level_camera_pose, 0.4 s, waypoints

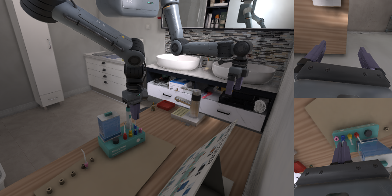R -49 364 619, 0 100 0, -79 0 -62, 3. L 451 307 795, 0 100 0, 76 0 65, 94. Base. Camera 1320, 0 41 91, 100 0 0
R488591405500600500421500438003 L613577449500600500576500565094 B500500500

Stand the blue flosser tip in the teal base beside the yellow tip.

R488595405500600500421500438000
